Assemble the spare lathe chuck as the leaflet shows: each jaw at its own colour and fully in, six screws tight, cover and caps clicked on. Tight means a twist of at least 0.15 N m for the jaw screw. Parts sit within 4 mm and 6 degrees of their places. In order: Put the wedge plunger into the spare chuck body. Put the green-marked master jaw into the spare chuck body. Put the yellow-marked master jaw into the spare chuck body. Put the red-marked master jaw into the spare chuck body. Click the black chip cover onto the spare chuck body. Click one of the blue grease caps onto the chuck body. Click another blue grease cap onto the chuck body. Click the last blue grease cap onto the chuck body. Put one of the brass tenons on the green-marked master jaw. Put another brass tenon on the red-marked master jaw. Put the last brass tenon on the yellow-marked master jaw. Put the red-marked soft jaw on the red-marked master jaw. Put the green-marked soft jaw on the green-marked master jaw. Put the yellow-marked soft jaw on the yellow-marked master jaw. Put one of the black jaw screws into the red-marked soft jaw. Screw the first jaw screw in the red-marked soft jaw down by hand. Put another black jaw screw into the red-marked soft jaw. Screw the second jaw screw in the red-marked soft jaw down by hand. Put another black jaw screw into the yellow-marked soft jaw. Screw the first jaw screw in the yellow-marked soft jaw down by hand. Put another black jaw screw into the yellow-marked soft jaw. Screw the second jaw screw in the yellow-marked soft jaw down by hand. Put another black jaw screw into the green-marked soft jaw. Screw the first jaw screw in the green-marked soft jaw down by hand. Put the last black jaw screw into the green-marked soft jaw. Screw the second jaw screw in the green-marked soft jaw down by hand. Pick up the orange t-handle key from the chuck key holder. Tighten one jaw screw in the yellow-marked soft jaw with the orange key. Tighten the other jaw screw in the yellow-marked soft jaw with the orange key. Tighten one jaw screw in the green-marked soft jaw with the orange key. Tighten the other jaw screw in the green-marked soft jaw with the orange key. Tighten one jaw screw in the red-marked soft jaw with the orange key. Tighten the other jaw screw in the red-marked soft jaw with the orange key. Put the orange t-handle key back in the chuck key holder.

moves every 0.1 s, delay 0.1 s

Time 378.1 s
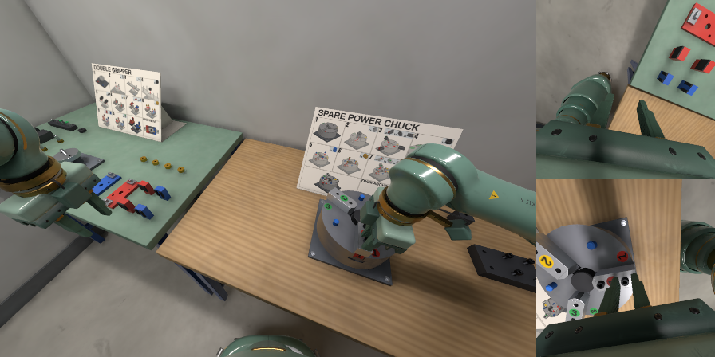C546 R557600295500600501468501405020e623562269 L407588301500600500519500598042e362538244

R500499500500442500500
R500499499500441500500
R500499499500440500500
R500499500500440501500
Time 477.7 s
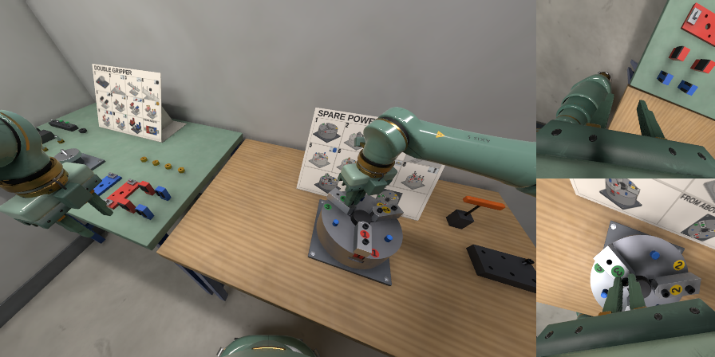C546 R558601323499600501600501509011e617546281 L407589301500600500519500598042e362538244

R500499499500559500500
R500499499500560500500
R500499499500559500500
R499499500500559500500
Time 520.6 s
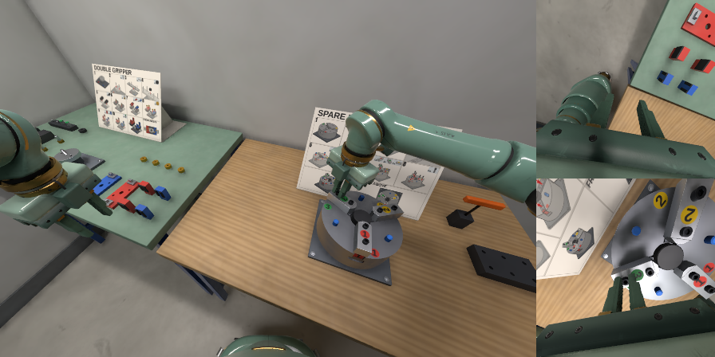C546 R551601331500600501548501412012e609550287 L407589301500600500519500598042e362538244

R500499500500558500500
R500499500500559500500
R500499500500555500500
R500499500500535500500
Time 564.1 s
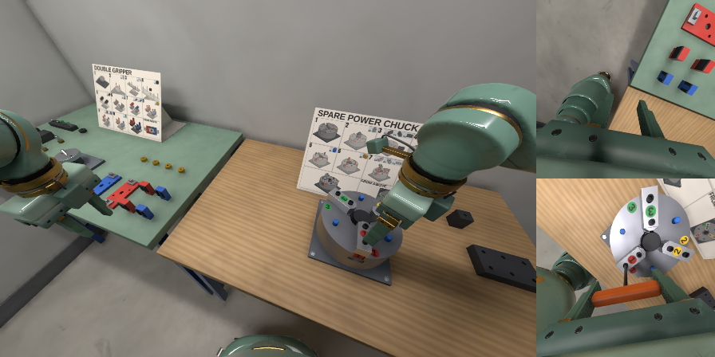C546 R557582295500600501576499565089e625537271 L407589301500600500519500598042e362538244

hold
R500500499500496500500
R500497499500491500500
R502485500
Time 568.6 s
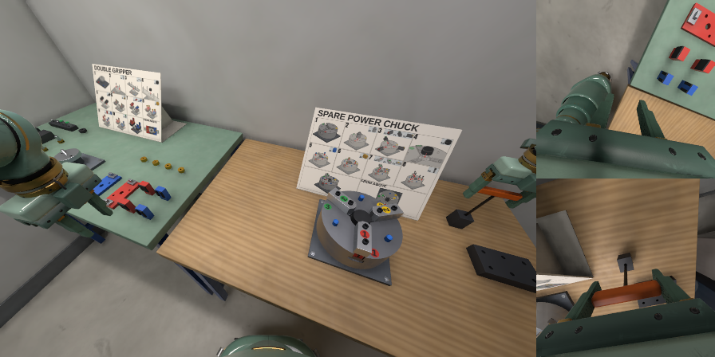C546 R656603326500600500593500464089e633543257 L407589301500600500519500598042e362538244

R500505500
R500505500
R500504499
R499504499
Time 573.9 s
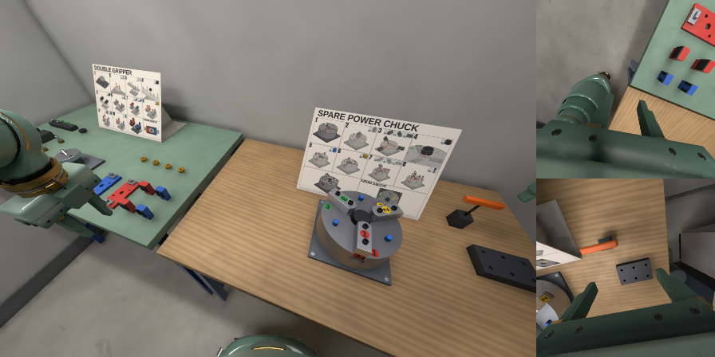C546 R663585308500600500593500464102e637538241 L407589301500600500519500598042e362538244

done
